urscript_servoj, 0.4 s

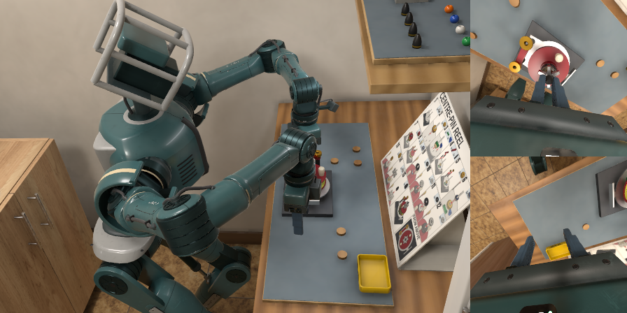R joints 130 42 -116 109 -63 83 68, 412 -178 184, 1 0 -100, 16 99 0, 58. L joints 100 32 -85 105 101 -97 94, 418 93 151, 0 -1 -100, 34 -94 1, 14. Torso joints 292. Base. Camera 452 -965 976, -17 78 -60, 99 13 -11
servoj([2.2642, 0.7416, -2.0230, 1.9094, -1.0940, 1.4557, 1.1825]) # right
rq_move(121) # right
servoj([1.7472, 0.5576, -1.4918, 1.8320, 1.7667, -1.6869, 1.6416]) # left
rq_move(222) # left
set_torso([0.292])
set_base([0.000, 0.000, 0.0000])

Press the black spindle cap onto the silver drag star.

servoj([2.2659, 0.7421, -2.0220, 1.9100, -1.0926, 1.4572, 1.1830]) # right
servoj([1.7473, 0.5545, -1.4889, 1.8246, 1.7730, -1.6929, 1.6298]) # left
rq_move(187) # left
set_base([0.000, 0.000, -0.0001])
